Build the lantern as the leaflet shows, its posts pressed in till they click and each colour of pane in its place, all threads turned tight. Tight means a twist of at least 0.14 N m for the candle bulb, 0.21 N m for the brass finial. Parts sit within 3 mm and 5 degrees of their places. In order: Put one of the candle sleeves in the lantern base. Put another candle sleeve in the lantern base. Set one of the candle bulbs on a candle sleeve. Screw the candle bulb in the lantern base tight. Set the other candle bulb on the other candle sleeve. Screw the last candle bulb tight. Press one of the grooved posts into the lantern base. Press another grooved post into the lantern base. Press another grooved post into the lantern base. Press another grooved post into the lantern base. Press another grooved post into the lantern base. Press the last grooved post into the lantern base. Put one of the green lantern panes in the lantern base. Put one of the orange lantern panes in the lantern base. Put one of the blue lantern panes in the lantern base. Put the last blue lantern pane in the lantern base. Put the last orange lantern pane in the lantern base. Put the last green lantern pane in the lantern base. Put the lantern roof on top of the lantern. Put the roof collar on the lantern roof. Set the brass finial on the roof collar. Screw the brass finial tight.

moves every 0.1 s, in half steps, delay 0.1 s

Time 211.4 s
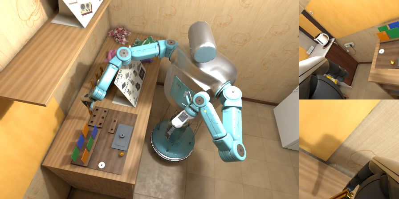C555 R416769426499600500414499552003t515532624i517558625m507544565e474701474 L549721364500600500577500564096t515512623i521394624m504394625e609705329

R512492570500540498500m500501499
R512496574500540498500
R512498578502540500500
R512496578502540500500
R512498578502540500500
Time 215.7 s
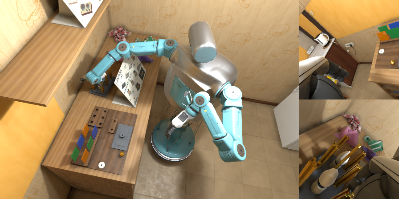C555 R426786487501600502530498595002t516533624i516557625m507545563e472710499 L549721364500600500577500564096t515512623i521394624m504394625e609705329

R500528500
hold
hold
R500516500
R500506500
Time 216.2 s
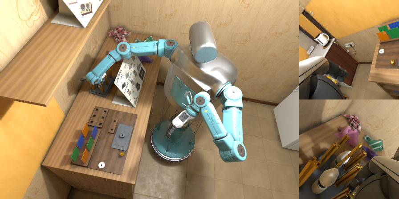C555 R426787487500600502530498595002t516534624i516557625m507545563e472711499 L550721364500600500577500564096t515512623i521394624m504394625e609705329

R500500500
R502494500
R500492500
hold
hold
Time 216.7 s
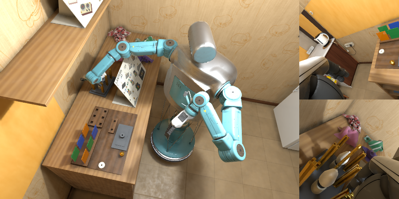C555 R426786487501600502529498596003t516533624i516557625m507545563e472710500 L549721364500600500577500564096t515512623i521394624m504394625e609705329

Rt501521493i504480492
Rt500507498i501493498
Rt500499500i500500499
R502494500t500499500i500501500
R502482500498500502500t500498500i500501500
R502470500496500502500t500498500i500501500
R500464500t500495499i499506499m500500502
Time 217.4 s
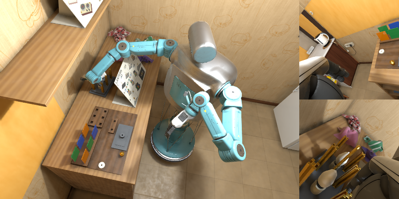C555 R426785487501600502529498596006t516531625i516559626m507545563e472709501 L549721364500600500577500564096t515512623i521394624m504394625e609705329

R500466500498500500500t500494500i500510499m500499505
R500478500t500496500i500508500m500499504
Rm500499507
Rt499500500m500500506
Rm500500505
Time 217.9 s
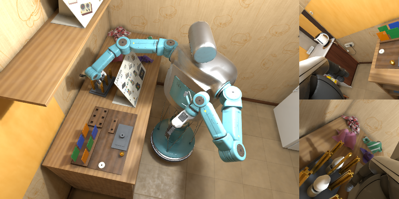C555 R426778487500600500529500596016t516525624i516569625m507543569e472706505 L549721364500600500577500564096t515512623i521394624m504394625e609705329

hold
Rt500499501i500501501m499500502
Rt500491502i501510502m499501510
Rt500478502i503522502m498513534
Rt500470499i505527500m498541548
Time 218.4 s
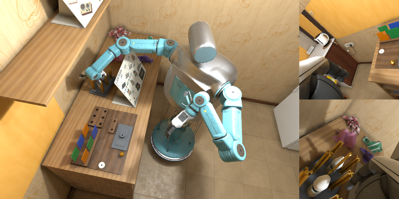C555 R426778487500600500529500596025t515520626i516575627m506543580e472706505 L549721364500600500577500564096t515512623i521394624m504394625e609705329

Rt500472497i506525497m500554539
Ri505515496m502544516
Rm502527502
Rm501513499
hold
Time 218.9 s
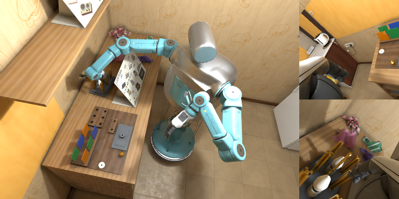C555 R426778487500600500529500596096t515488623i523602626m506602626e472706505 L549721364500600500577500564096t515512623i521394624m504394625e609705329

hold
R500496500 L500496500
R500484500e504500504 L500484500e502484502
R500468500e510500506 L502468502e504470504
R500454502e512494506 L502454502e504458506
